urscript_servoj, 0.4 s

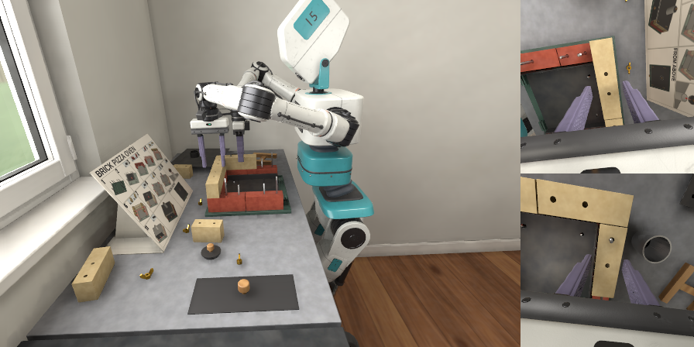R joints 125 26 -116 112 -63 72 75, 386 -93 122, 0 -1 -100, -1 -100 1, 59. L joints 113 27 -101 89 110 -91 -30, 478 114 170, 0 0 -100, 100 -1 0, 59. Torso joints 356. Base. Camera 321 1106 521, -1 -93 -37, -100 3 -3
servoj([2.1815, 0.4597, -2.0270, 1.9551, -1.1061, 1.2556, 1.3038]) # right
rq_move(138) # right
servoj([1.9723, 0.4723, -1.7559, 1.5584, 1.9249, -1.5840, -0.5246]) # left
rq_move(138) # left
set_torso([0.356])
set_base([0.000, 0.000, 0.0000])

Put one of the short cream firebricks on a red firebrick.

servoj([2.2087, 0.4662, -2.0015, 1.9393, -1.0703, 1.2960, 1.2882]) # right
servoj([1.9915, 0.5154, -1.7756, 1.5766, 1.9332, -1.5838, -0.4448]) # left
set_base([0.000, 0.000, -0.0001])
